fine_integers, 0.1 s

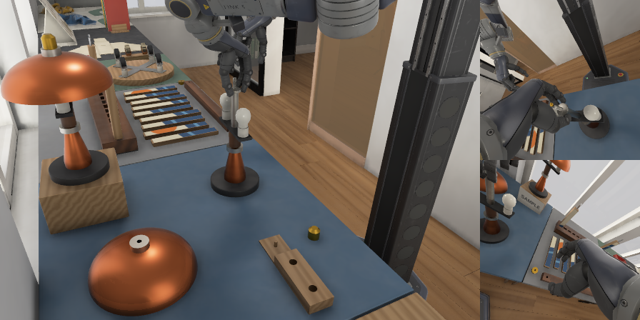R 365 -209 1032, 0 0 -100, 100 3 0, 55, tips 15 12 124, 24 81 125, 6 82 125, -10 40 66, -22 40 59. L 466 53 1046, 0 -1 -100, 81 58 -1, 25, tips 21 -27 124, 25 -67 126, 5 -66 125, -10 -43 56, -22 -41 51. Base. Camera 643 876 1348, -19 -84 -51, -97 22 0
36518,-20888,103205,-21853,-22564,-58,5491,1481,1177,12432,2416,8150,12518,634,8188,12535,-988,4032,6568,-2154,3955,5924,46614,5280,104599,-14398,-27914,99,2492,2067,-2667,12428,2475,-6691,12596,466,-6628,12531,-992,-4290,5585,-2167,-4143,5066,0,0,0

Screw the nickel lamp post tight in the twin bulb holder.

36506,-20847,103222,-21862,-22575,-37,5482,1488,1181,12433,2414,8169,12519,630,8224,12528,-991,4046,6560,-2091,3963,5877,46573,5334,104640,-11272,-29310,93,3617,1867,-1967,12428,2475,-7391,12596,466,-7328,12531,-992,-4190,5785,-2115,-4102,5153,-5,7,3
